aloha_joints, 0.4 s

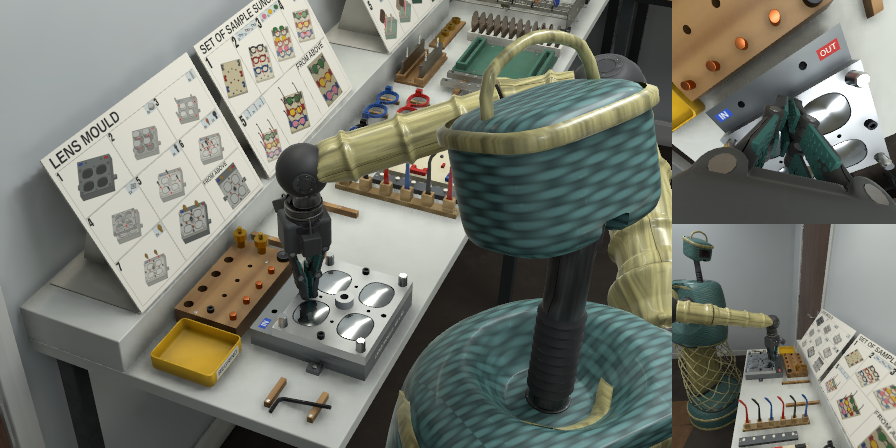R joints 108 33 67 105 -79 -73 79, 732 -58 75, 0 0 -100, -19 -98 0, 4. Torso joints 586. Base. Camera -404 477 1115, 72 -37 -59, -47 -88 -1
[1.885, 0.568, 1.168, 1.833, -1.379, -1.281, 1.377, 0.03, 0.586, 0.000, 0.000, 0.000]

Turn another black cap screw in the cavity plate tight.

[1.927, 0.550, 1.110, 1.833, -1.347, -1.236, 2.225, 0.00, 0.586, 0.000, 0.000, 0.000]
